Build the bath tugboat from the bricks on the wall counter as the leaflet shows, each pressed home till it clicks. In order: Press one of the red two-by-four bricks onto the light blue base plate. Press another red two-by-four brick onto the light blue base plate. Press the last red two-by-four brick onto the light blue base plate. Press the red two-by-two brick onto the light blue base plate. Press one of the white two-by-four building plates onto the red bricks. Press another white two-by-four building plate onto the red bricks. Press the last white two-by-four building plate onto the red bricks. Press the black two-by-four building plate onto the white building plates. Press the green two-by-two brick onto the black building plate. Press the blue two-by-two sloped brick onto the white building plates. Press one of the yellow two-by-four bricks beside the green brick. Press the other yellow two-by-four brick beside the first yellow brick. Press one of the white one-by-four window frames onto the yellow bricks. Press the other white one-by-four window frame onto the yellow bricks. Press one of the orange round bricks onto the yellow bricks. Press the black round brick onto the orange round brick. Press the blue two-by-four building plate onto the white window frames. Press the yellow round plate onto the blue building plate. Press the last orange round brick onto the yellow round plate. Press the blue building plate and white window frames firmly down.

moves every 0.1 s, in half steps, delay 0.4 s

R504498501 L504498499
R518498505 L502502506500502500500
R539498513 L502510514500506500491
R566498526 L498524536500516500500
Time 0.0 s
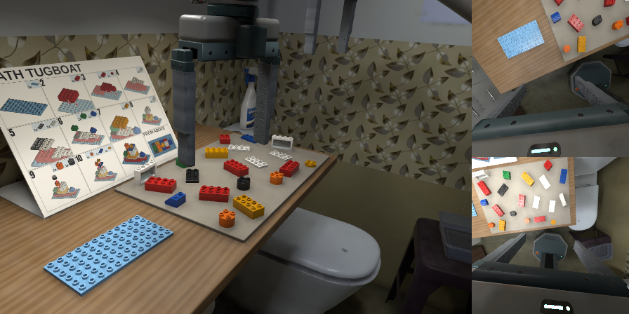C522 R558521468500600500572500570128e630467511 L503547363500600500572500570128e537481285

R591498537 L497538559500526500500
R607498543e586500558 L494552577500532500492e455464572
R611500544e592500556 L493562588501536502500e462430595
R615498541e595502553 L492566592501540502491e460428608
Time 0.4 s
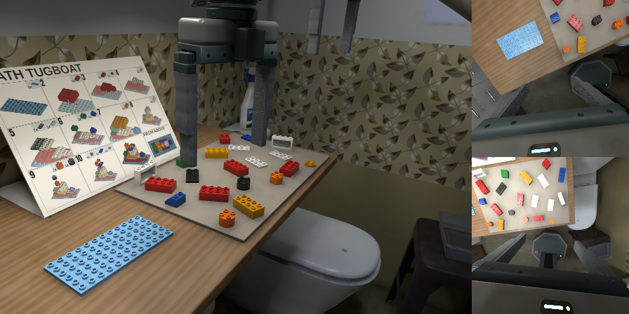C522 R561521469500600500572500570128e632467513 L503548365500600500573500568119e537481286

R618498540e599508552 L492570598502544501500e447456616
R623498540e607512549 L487574604502546501492
R625498542e612516546 L487578608504548501500
R627498539e615518541 L487578610502548501492
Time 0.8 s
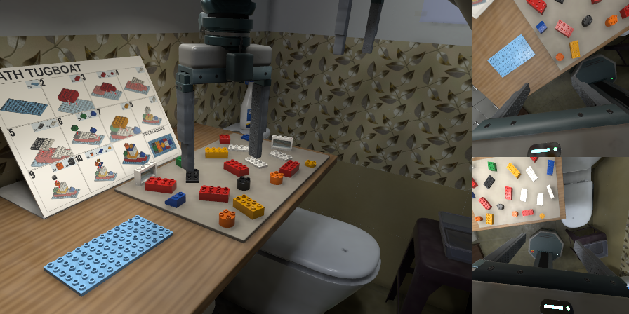C522 R579521476499600500572500570128e646467523 L502558378500600499585500553102e529475297

R622498536e610518534 L491576609502548501500
R612498531e602520528 L491572603502544501496
R587498524e579516518 L492562590504538501500
R558498514 L492550571504530501500
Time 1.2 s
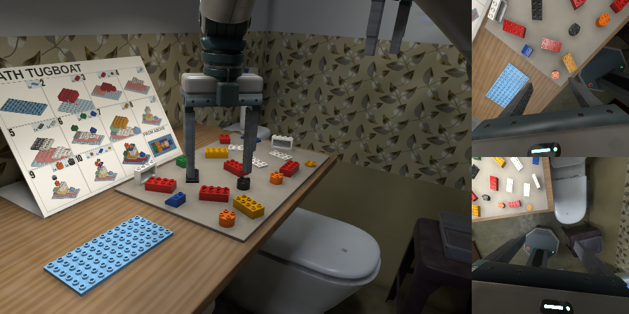C522 R600521483499600500572500570128e665468532 L499571396500600499596500527086e520469319

R531498505 L494532548502520501500
L495518526502512501500
L498508513502508501500
L500502508502504501497
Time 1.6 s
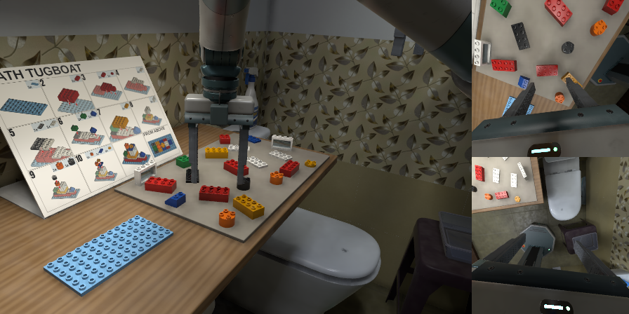C522 R617521489499600500572501570128e684471536 L498584413500600499600500502082e512472340

L502500506501502502497
hold
L502498499500500500500
hold
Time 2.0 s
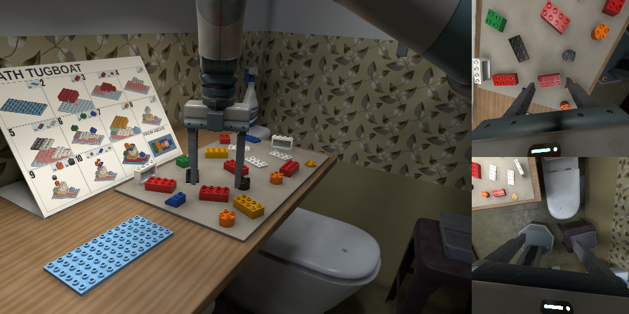C522 R620521489500600500572500570128e687472537 L497588418500600500600500494081e509474348

L501498498
hold
hold
hold
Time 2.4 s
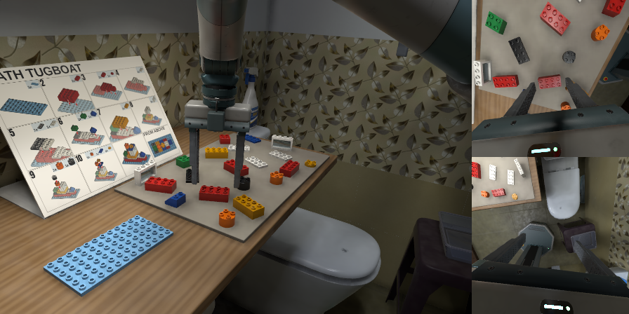C522 R620521489500600500572500570128e687472537 L497588419500600500600500494079e509474349

hold
hold
R506498498 L504496499
L506496498
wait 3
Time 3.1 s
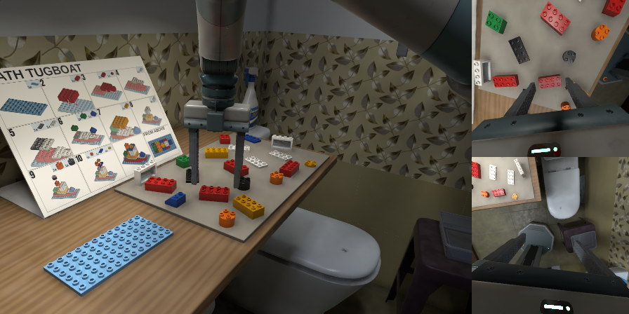C522 R620521489500600500572500570128e687472537 L497588419500600500600500494079e509474348

L500500500
L499514498
L498530499
L498536499
L498532501
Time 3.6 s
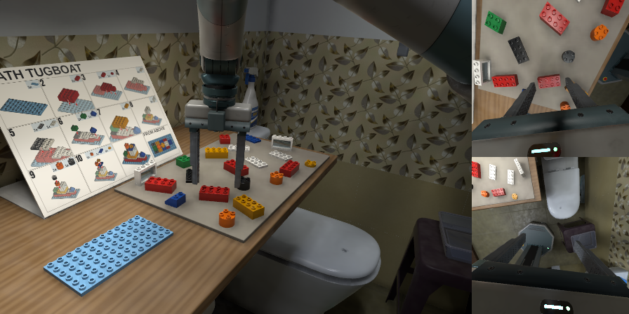C522 R620521489500600500572500570128e687472537 L497588419500600500600500494079e509474348

L502520499
hold
hold
hold
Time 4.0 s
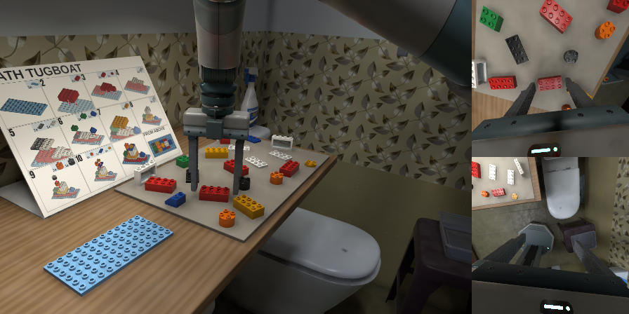C522 R620521489500600500572500570128e687472537 L496593419500600500600500494079e508476350

L502498499500502500460
L502498499500502500460
L502498499500500500460
L502498499500500500490
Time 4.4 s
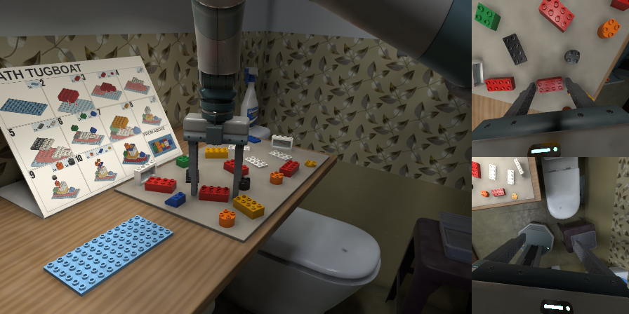C522 R620521489500600500572500570128e687472537 L496595419500600500600500494079e508477350

L502494499500500500490
L502470499500500500490
L501448498
L491440484500504500500
L477448465500508500500
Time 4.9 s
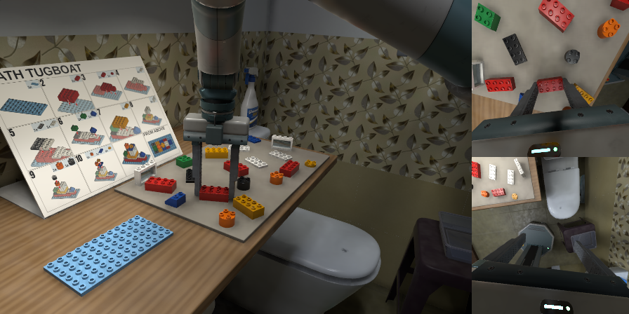C522 R620521489500600500572500570128e687472537 L496595419500600500600500493062e508477350

L454468437500514500500
L434488413500518500500
L421500398500522500500
L418502395500524500500
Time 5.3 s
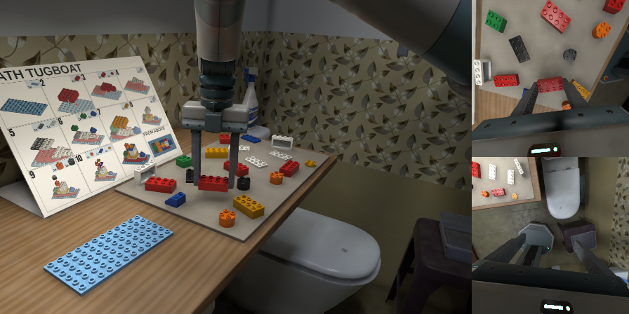C522 R620521489500600500572500570128e687472537 L495587417500600500600500492062e509475347

L418502395499526502500
L420502395499524502500
L420502395499524502500
L420500395498524501500
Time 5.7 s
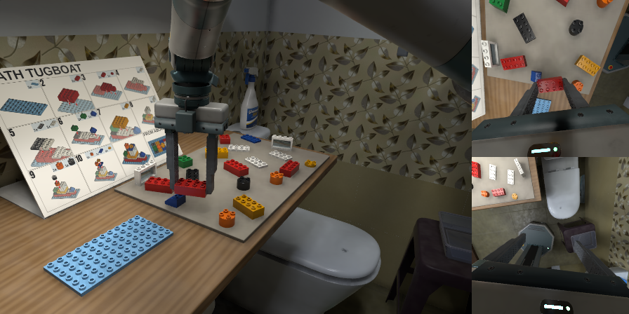C522 R620521489500600500572500570128e687472537 L484585403501600501598500481062e510479332

L418500393499524502500
L418500395499524502500
L421500396499524502500
L427502403497522503500
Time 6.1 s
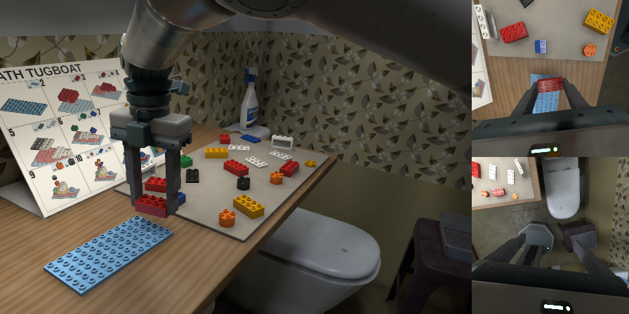C522 R620521489500600500572500570128e687472537 L469586385501600501594500466062e512487318

L442510426497518503500
L462522449497512503500
L480528475
L493528490
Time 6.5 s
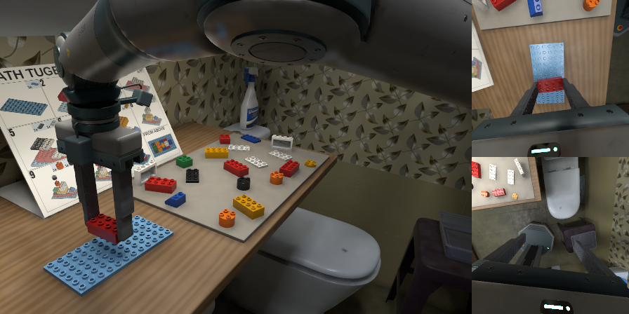C522 R620521489500600500572500570128e687472537 L455586366501600501588500453062e514495309

L499516498
L504506499500500500500
hold
hold
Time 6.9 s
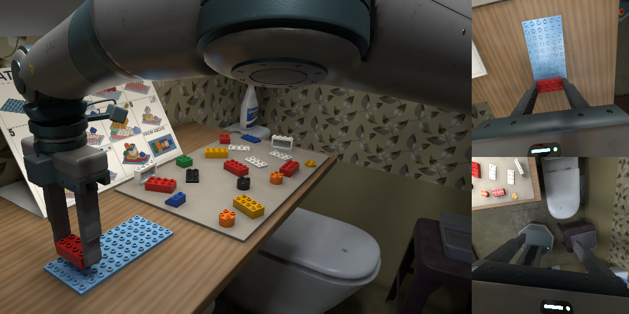C522 R620521489500600500572500570128e688472537 L448590358500600500585500447062e513498308

hold
hold
hold
hold
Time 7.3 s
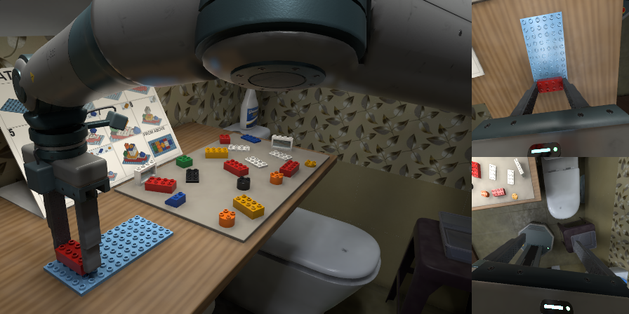C522 R620521489500600500572500570128e687472537 L448592358500600500584500447062e513499308

hold
L502496501
hold
hold
hold
L504496499
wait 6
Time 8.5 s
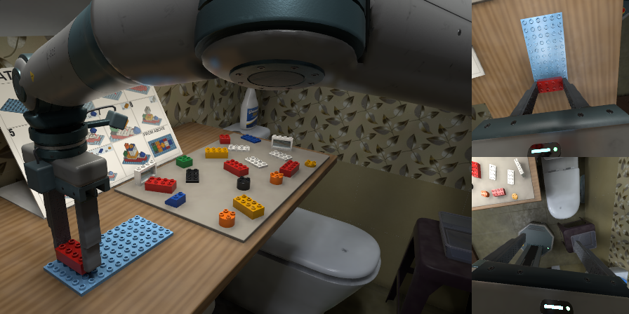C522 R620521489500600500572500570128e687472537 L448592358500600500585500447062e513499308

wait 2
L504498499
L506500498
L506502498
L506506498
L504506499
L504506501
L502506501
L502506501
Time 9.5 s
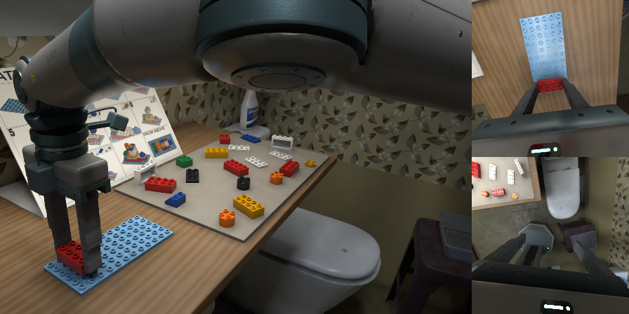C522 R620521489500600500572500570128e687472537 L448593358500600500585500447062e513499308

L502512499
L504518499
L504526499
L504532499502500499500
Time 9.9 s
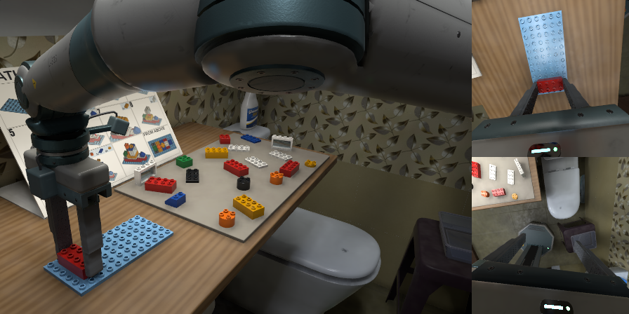C522 R620521489500600500572500570128e687472537 L448594358500600500585500447062e513500308

L504532499
hold
L503528497
L503524497
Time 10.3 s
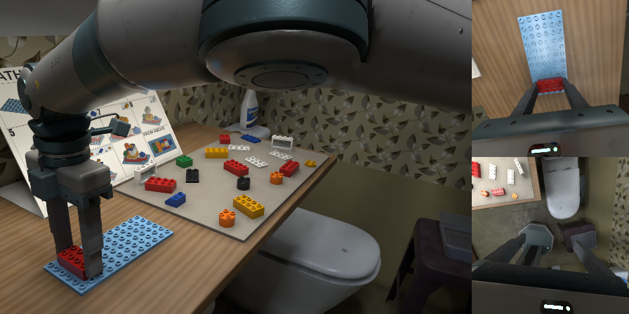C522 R620521489500600500572500570128e687472537 L448595358499600500584500447063e512500309

L503512497
L503500497
L504496499
hold
hold
